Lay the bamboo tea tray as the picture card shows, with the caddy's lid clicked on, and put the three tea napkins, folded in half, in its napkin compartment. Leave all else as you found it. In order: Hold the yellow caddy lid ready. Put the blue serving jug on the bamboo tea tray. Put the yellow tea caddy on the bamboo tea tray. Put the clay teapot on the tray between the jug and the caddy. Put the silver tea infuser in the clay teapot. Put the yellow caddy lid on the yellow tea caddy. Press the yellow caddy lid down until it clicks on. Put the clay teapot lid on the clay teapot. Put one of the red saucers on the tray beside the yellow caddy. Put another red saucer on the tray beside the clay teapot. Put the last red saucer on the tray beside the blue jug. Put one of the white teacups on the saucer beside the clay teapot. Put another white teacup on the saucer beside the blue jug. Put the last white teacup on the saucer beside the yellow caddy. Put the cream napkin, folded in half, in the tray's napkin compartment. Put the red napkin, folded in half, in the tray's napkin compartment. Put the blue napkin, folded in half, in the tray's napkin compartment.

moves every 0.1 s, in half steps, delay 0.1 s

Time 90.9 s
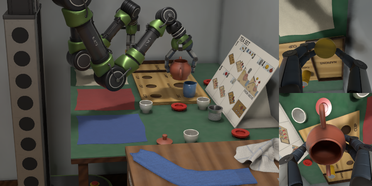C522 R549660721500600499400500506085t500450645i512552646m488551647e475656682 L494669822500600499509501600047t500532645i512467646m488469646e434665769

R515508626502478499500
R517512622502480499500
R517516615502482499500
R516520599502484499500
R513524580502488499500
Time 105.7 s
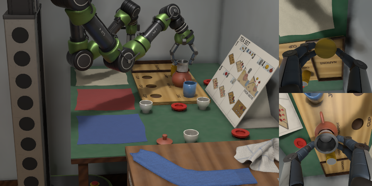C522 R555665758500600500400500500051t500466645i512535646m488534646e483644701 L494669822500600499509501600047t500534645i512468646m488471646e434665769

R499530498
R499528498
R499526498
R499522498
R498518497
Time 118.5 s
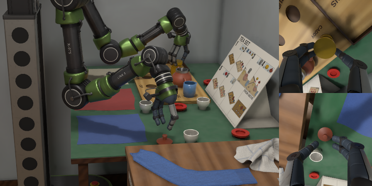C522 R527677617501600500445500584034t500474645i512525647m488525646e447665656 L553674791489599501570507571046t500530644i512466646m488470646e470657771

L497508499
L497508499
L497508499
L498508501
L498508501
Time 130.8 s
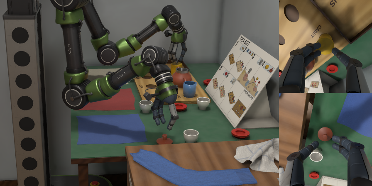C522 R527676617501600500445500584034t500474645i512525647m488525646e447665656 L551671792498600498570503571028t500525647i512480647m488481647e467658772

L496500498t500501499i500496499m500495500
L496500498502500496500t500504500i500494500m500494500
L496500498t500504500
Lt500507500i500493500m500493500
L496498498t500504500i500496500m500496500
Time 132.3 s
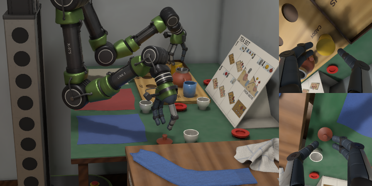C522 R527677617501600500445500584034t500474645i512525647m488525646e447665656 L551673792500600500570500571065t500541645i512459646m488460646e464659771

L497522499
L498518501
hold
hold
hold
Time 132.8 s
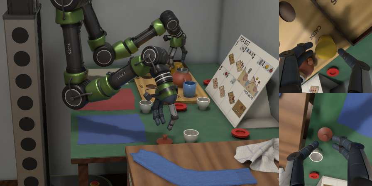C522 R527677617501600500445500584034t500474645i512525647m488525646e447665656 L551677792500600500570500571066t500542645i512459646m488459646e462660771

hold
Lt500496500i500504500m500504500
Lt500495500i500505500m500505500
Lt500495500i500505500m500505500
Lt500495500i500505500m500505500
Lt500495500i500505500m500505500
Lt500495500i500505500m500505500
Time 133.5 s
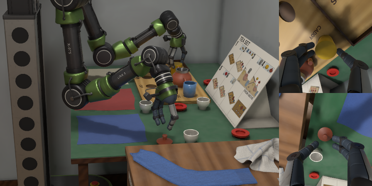C522 R527677617501600500445500584034t500474645i512525647m488525646e447665656 L551677792500600500570500571055t500537645i512464646m488464646e462660771

Lt500499500i500505500m500505500
Lt500499500i500501500m500501500
Lt500495499i500503500m500502500
Lt500493498i500503499m500503499
Li500504499
Lt500494499i500505499m500504499
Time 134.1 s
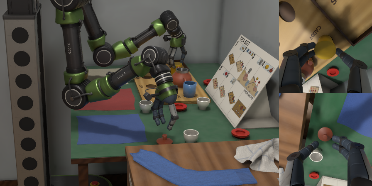C522 R527677617501600500445500584034t500474645i512525647m488525646e447665656 L551677792500600500570500571050t500534645i512466647m488467647e462660771

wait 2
L498496501
L498494501
L498492501
L497490499
hold
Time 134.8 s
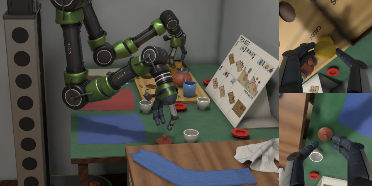C522 R527677617501600500445500584034t500474645i512525647m488525646e447665656 L551676792500600500570500571050t500533645i512466647m488467646e462660771

hold
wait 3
L500502500
L501504502
L501506502
L499506503
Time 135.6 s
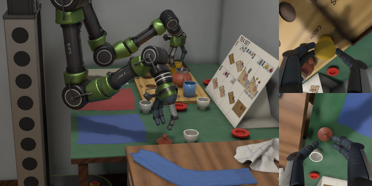C522 R527677617501600500445500584034t500474645i512525647m488525646e447665656 L551676792500600500570500571050t500533645i512466646m488467646e462660771

L498504501
hold
hold
Lt500496500i500504500m500503500
Lt500499500i500501500m500501500
Lt500501500i500499500m500499500
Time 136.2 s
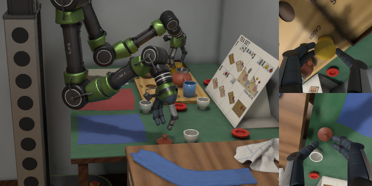C522 R527677617501600500445500584034t500474645i512525647m488525646e447665656 L551677792500600500570500571050t500534645i512467646m488467646e462660771

Lt500502500i500497500m500498500
Lt500503500i500496500m500496500
Lt500504500i500495500m500495500
Lt500507500i500494500m500493500
Lm500494500
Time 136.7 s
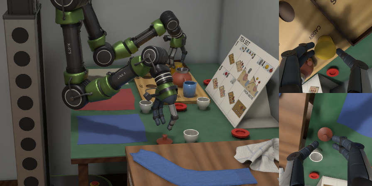C522 R527677617501600500445500584034t500474645i512525647m488525646e447665656 L551677792500600500570500571057t500537645i512463647m488464646e462660771

hold
hold
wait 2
R497502499 L498490501
R497508499 L498480501i500499500
R500516500 L498464501
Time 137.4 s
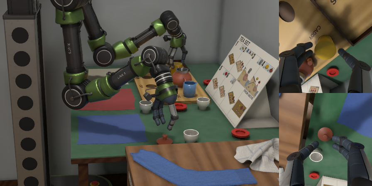C522 R527677617501600500445500584034t500474645i512525647m488525646e447665656 L551676792500600500570500571067t500543645i512459647m488458646e462660771

R500522500 L500454500t500502500i500498500m500498500
R502526499t500504499i500497499m500497499 L508456495
R500528500t500499500i500499500m500501500 L523464488500496500500t500503500i500497500m500497500
R500526500t500504499i500497499m500497499 L556476473499488498500i500498500
R500524500498500501500t500507498i500494499m500494499 L590484459499482498500t500503500i500497500m500497500
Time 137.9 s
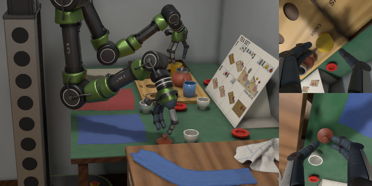C522 R527681617501600500445500584032t500475645i512524646m488524646e445665656 L553669791500600500570500572072t500545645i512456647m488456646e466658771

R500520500t500512497i500491498m500491498 L613490446499478498500
R500520500t500497501i500502501m500502501 L622496442500476500500t500502500i500498500m500498500
R498516501t500494502m500504501 L615508442500478500500
R497514499 L606526443499480498500t500502500i500498500m500498500
R497512499m500502501 L594548446501482497500
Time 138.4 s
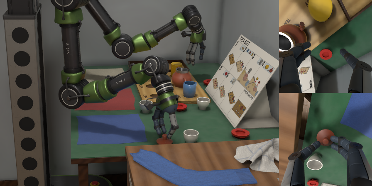C522 R528686617500600499445500584028t500477645i512522646m488522646e443665657 L575669781500600500558500581077t500548645i512454647m488454646e485649768

R497510499i500501500 L584564450501484497500
R498508501i500499500 L565562460
L545552471499492498500
R498502501 L524532485
hold
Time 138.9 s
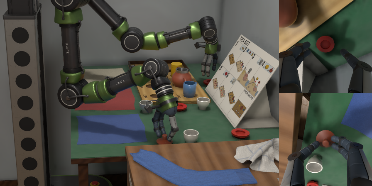C522 R528688616500600500445500584030t500476645i512523646m488523647e442665657 L590680772500600500551500586079t500549645i512453647m488453646e496640763

L502504499
Ri500501500
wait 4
R498498504
hold
hold
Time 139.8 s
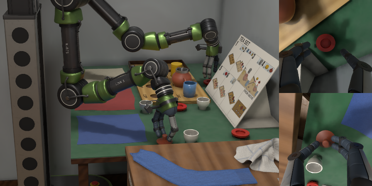C522 R527688616500600500445500584030t500476645i512523647m488523647e442665657 L591681772500600500550500587079t500549645i512453647m488453646e497639763

R498500501
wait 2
L497504499
L496512500
L497526502
R498498501 L497536502t500499500
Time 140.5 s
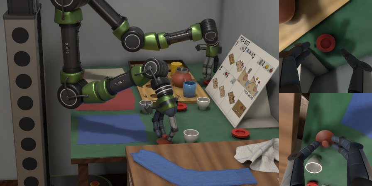C522 R527688617500600500445500584030t500476645i512523647m488523647e442665657 L591682772500600500550500587079t500549645i512453647m488453646e496639763

L497540502
L498538501
L498534501
L498528501i500501500m500501500
L498520501
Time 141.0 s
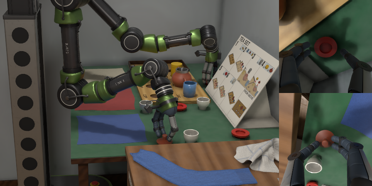C522 R527688617500600500445500584030t500476645i512523647m488523647e442665657 L591689772500600500550500587079t500548645i512453647m488453646e495640763

L498512501
hold
hold
hold
Rt500503500i500496500m500495500 Lt500495500i500504500m500505500
Rt500504500i500495500 Lt500494500i500505500
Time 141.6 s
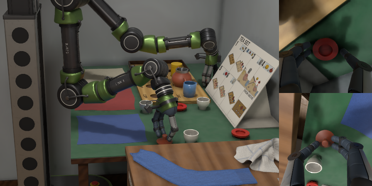C522 R527688617500600500445500584030t500476645i512523647m488523647e442665657 L591692772500600500550500587078t500548645i512453647m488453646e495640763

Rt500504500i500495500m500494500 Li500505500m500505500
Rt500504500i500495500m500494500 Lt500495500i500505500m500505500
Rt500504500i500495500m500494500 Lt500495500i500505500m500505500
Rt500504500i500495500m500494500 Lt500495500i500505500m500505500
Rt500504500i500495500m500494500 Lt500495500i500505500m500505500
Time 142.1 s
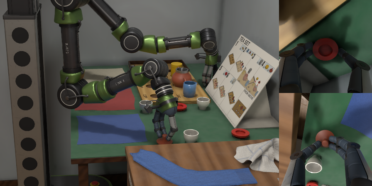C522 R527688617500600500445500584017t500481645i512517647m488515647e442665657 L591692772500600500550500587063t500541645i512460647m488460646e495640763

Rt500504500i500495500m500494500 Lt500500501i500501500m500505500
Rt500499500i500495500m500494500 Lt500497500i500502500m500502500
Ri500500499m500494500 Lt500493499i500504500m500504500
Rt500503499i500497499m500498499 Lt500492499i500505500
Rt500508497i500496498m500498498 Lt500492499i500506499m500505499
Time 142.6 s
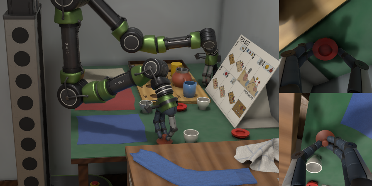C522 R527688617500600500445500584010t500482646i512512647m488508648e442665657 L591692772500600500550500587060t500539646i512462647m488463647e495640763

Rt500507498i500497499m500499498
hold
Ri500496499
Rt500504499m500497499
hold
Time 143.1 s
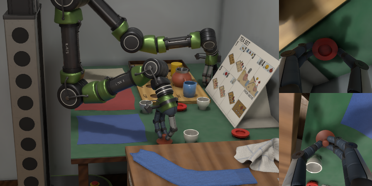C522 R527688617500600500445500584008t500485645i512513647m488509646e442665657 L591692772500600500550500587059t500538645i512462646m488463646e495640763

hold
R498494501i500495498 L497494499
R498488501t500505498 L497488499
R498476501 L497474499
R498468501 L497458502
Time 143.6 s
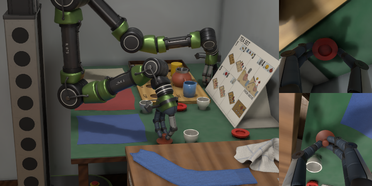C522 R527687617500600500445500584008t500485645i512512647m488508646e442665657 L591691772500600500550500587059t500538645i512462646m488463646e495640763

R499460503 L494440509
R499456510 L488424518
R501454528500496500500 L475410535
R501454549500494500500i500494498m500497499 L460406552
R503454572500490500500 L446420564501498502500
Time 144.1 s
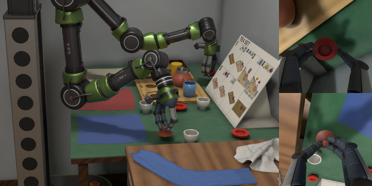C522 R528679619500600499444501583008t500485645i512513647m488508647e445665656 L589678775501600500550500587059t500538645i512462646m488463646e495641764

R504456588500486500500t500505499 L435442568
R508458597503484501500 L424462570501496502500
R510462601503484501500t500506498m500496498 L414476573500494500500
R511468602503484501500 L404482572500492500500
R513470606500482500500 L395486573501490502500
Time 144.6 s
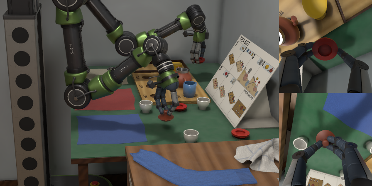C522 R529671637500600500437500578008t500485645i512512647m488508646e447665657 L575668789501600500548500588059t500538645i512462646m488463646e488646769

R516472609500480500500 L388488570501488502500
R519474614500480500500 L385490565501486502500
R522474619503478501500 L384494556498486501500
R524476622503478501500 L386498548500486500500
R527478626503476501500 L386502541501488502500
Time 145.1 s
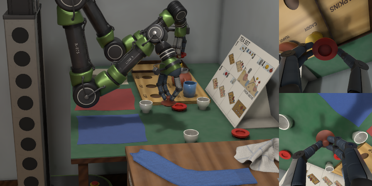C522 R533666659500600499427501568007t500486645i512513647m488507646e453664659 L553666802501600500540500591059t500538645i512462646m488463646e474655774

R526480629502476499500 L386504538501488502500
R526482629502474499500i500493497m500498500 L386508533499488503500
R526482629502474499500 L384512530499486503500
R528482627502474499500 L381518527501486502500
R527484626500476500500 L379522523501486502500
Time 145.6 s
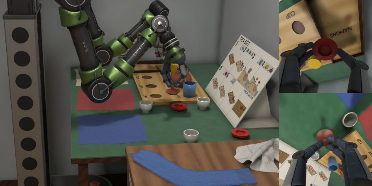C522 R539663684500600499416500555007t500486645i512513647m488507646e463662666 L530668809500600500532500595059t500538645i512462646m488463646e458661774

R527486626501476502500 L382524517500486500500
R527486626503476501500 L386526512500486500500
R528488627503474501500 L407522508
R527488630502474499500 L431516504501492502500
R527488630502474499500 L460508500
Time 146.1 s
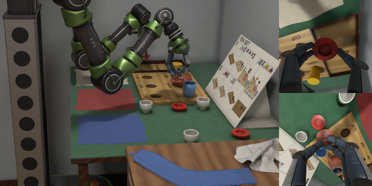C522 R545660710500600500408500540007t500486645i512513647m488507646e472658677 L509673812501600500524500597059t500538645i512462646m488463646e439665770

R526488629502474499500
R525490624502476499500
R524492618502476499500
R523494609502478499500
R520494601502480499500
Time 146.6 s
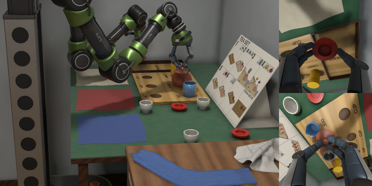C522 R550658735500600499403500523007t500486645i512513647m488507646e479651690 L505674812500600500522500597059t500538645i512462646m488463646e434665768

R519498595502482499500
R515500590502482499500
R513504580502484499500
R512506566502488499500
R506510546502492499500
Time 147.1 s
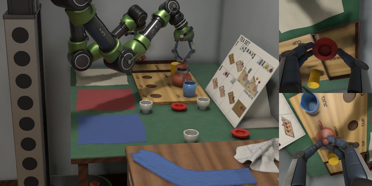C522 R554659754500600499401500511007t500486645i512513647m488507646e483644700 L505674812500600500522500597059t500538645i512462646m488463646e434665768

R501514528 L499498498
R499514513
R498512504
R500508500
hold
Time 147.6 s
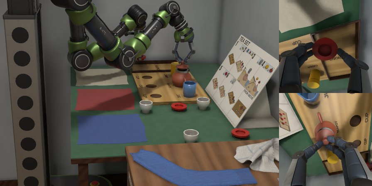C522 R554662759500600500400500508007t500486645i512513647m488507646e484642703 L505674812500600500522500597059t500538645i512462646m488463646e434665768

R499500498
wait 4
R498498497 L498498497
hold
hold
R498500494
hold
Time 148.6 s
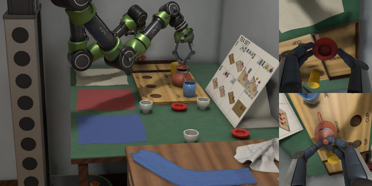C522 R554662759500600500400500508007t500486645i512513647m488507646e484642703 L505674812500600500522500597059t500538645i512462646m488463646e434665768

R498504494
R498504497
R498508497
hold
R498506497
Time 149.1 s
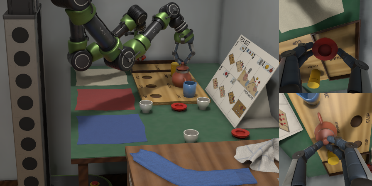C522 R555663758500600500400500508007t500486645i512513647m488507646e483643702 L505674812500600500522500597059t500538645i512462646m488463646e434665768

hold
hold
Ri500492497m500499500
hold
hold
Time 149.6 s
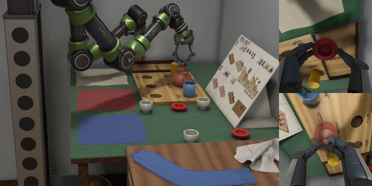C522 R555664758500600500400500508007t500486645i512513647m488507647e483643702 L505674812500600500522500597059t500538645i512462646m488463646e434665768

hold
Rt500504499i500493497
R497500499t500502500i500497499
Rt500499500i500501500m500501500
Rt500499500i500502500m500502500
Rt500497499i500503500m500504500
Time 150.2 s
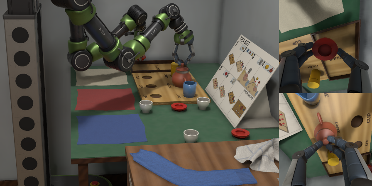C522 R554664758500600500400500508009t500484645i512514647m488507647e483643702 L505674812500600500522500597059t500538645i512462646m488463646e434665768

Rt500496500i500504500m500505500
Rt500491500i500508500m500515500
Rt500494500m500513500
hold
Rt500499500
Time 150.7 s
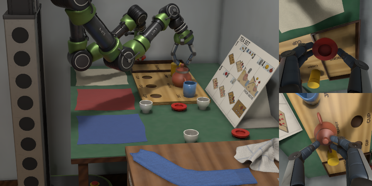C522 R554664758500600500400500508027t500476645i512522647m488521647e483643702 L505674812500600500522500597059t500538645i512462646m488463646e434665768

R499494498
R499488498
R498480497t500498500i500502499m500502500
R498470497
R497470492t500496500i500504500m500503500
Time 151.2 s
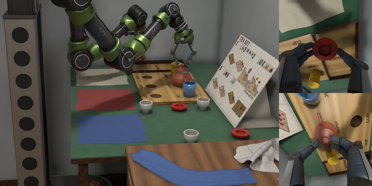C522 R554662758500600500400500508031t500475645i512523646m488524647e483643702 L505674812500600500522500597059t500538645i512462646m488463646e434665768

R499476487
R495488470500502500500t500496500i500505500m500504500
R491498449500504500500
R487502425500506500500t500495500i500505500m500506500 L501498490
R485506407500508500500 L504500481500502500500
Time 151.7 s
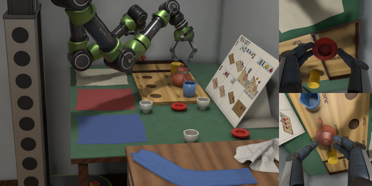C522 R554659753500600500400500510041t500470645i512529646m488528647e483644701 L505674812500600500522500597059t500538645i512462646m488463646e434665768

R483506397500510500500t500494500i500505500m500506500 L511504462
R483508392500510500500i500504500 L520510439499506498500
R482510395500512500500t500495500i500506500m500505500 L526514422499506498500
R483512399498512501500m500504500 L528518415499508498500
R483516404498514501500t500495500i500506500m500506500 L526520419500506500500
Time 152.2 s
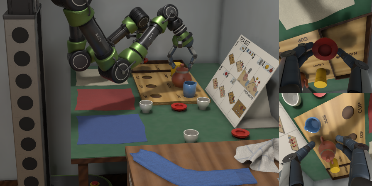C522 R551661734500600501401500516055t500463645i512536646m488536647e479651690 L509675803500600500525500597059t500538645i512462646m488463646e433665768

R484520405498516501500 L523522425498506501500
R481526405500518500500t500494500i500506500m500506500 L521522436498506501500
R481532405500520500500i500504500 L516522447
R484538405500520500500t500495500i500505500m500505500 L513524458
R487542406498520501500 L508524468
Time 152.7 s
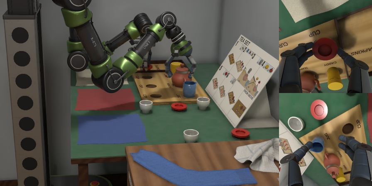C522 R548666715500600501404500528069t500456645i512543647m488543647e473657679 L514680789500600500529500596059t500538645i512462646m488463646e433665767

R490550411498520501500t500496500i500504500m500504500 L505526475
R493560416498518501500i500503500 L504526481
R495562429499516498500t500497500i500503500m500503500 L503522486
R499554446499512498500 L502516492
R499538465m500501500 L500510496
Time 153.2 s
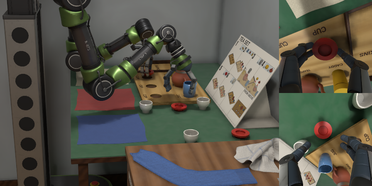C522 R547677698500600500408500540078t500452645i512547647m488547647e464662670 L515685785500600500529500596059t500538645i512462646m488463646e432665767

R498522482500504500500
hold
hold
hold
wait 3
R500498500
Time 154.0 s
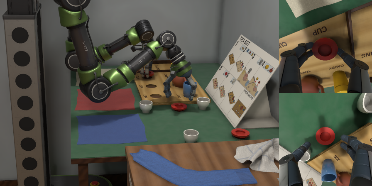C522 R547681695500600500409500542080t500451645i512548647m488548647e461663667 L515686785500600499529501596059t500538645i512462646m488463646e431665767

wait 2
R498506501 L500500500
R498514501 L498502501
R497526499 L498504501
R499536498t500501500i500499500 L498506501
R499540498 L498508501
R499540498 L498508501
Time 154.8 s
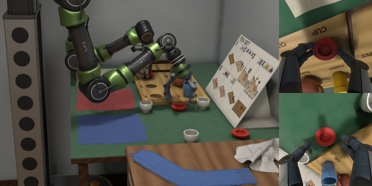C522 R547684695500600500409500542079t500451645i512548647m488548647e460663667 L515687785500600499529501596059t500538645i512462646m488463646e431665767

R497534499 L497508499
R497528499m500499500 L497508499
R498520501
R498514501 L499504498
hold
